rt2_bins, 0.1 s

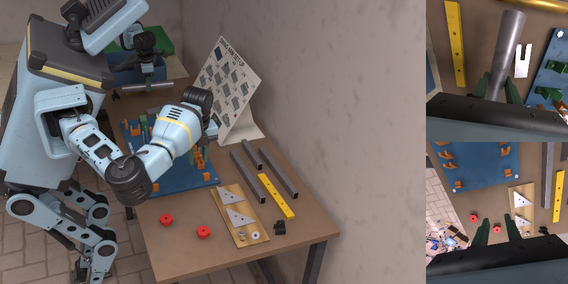R 403 -378 186, 0 0 -100, 100 3 0, 33. L 382 280 87, 0 0 -100, -9 -100 0, 33. Base. Camera 92 -1390 1036, 27 76 -60, 95 -32 2

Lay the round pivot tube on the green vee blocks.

0 128 128 128 128 128 128 179 127 111 141 128 128 131 255 128 128 128
